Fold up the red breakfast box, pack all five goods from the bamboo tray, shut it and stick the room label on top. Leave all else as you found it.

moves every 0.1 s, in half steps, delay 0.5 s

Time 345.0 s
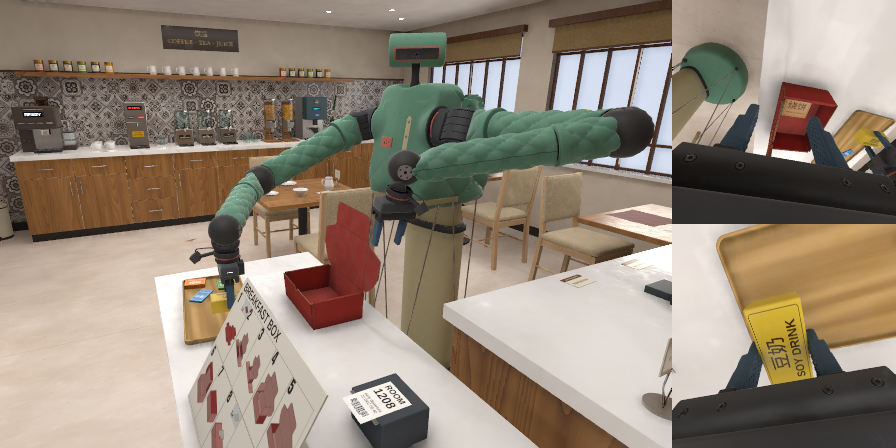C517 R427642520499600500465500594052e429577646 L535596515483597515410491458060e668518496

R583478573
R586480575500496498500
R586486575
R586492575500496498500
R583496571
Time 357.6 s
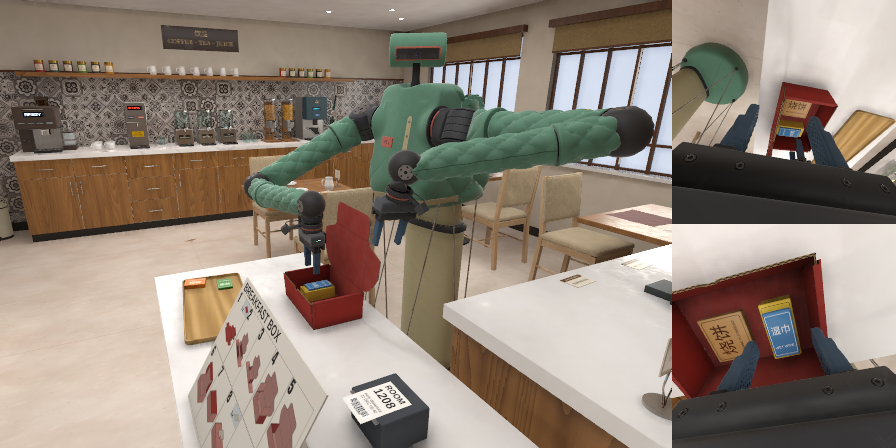C517 R480635564500600501459499591065e422589676 L535596515483597515410491458060e668518496

R399522534e484484546
R399522534498502500504e487486544
R398524536
R402526537500504502505
R401526534
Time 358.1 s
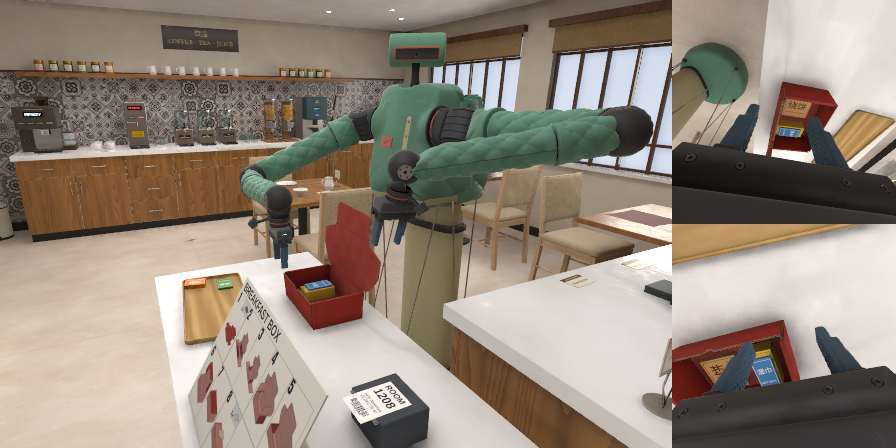C517 R453634570500600501462499592075e415583690 L535596515483597515410491458060e668518496

R399524534500502500505
R401520532500502500500
R406518529
R441510520
hold
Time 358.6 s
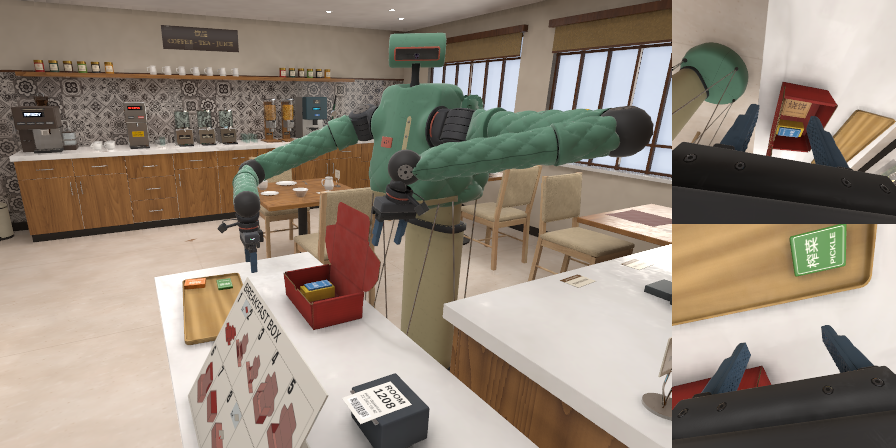C517 R427641578500600500464500593089e412580704 L535596515483597515410491458060e668518496

hold
hold
hold
R500498502
R500500502
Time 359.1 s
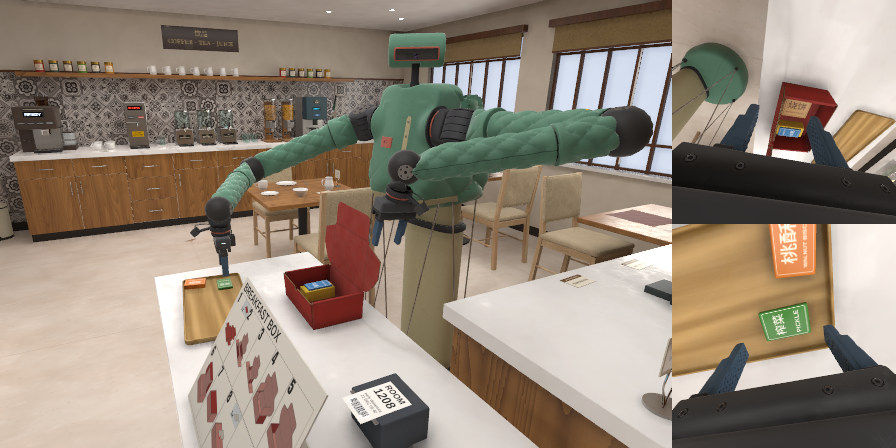C517 R403646585501600501465499594094e411578711 L535596515483597515410491458060e668519496

hold
hold
hold
R503532505498502500500
R503566505
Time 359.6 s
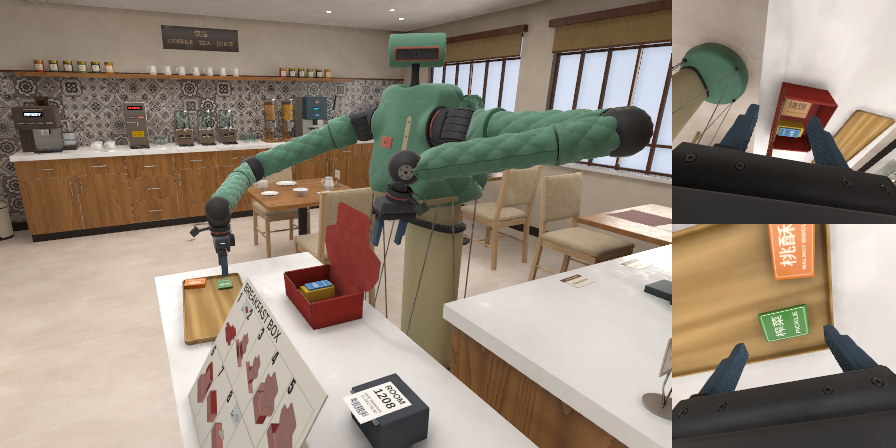C517 R403646585500600501465499594094e411578711 L535596515483597515410491458060e668519496

R501570506
R500546502
R499526504
R502506502
hold
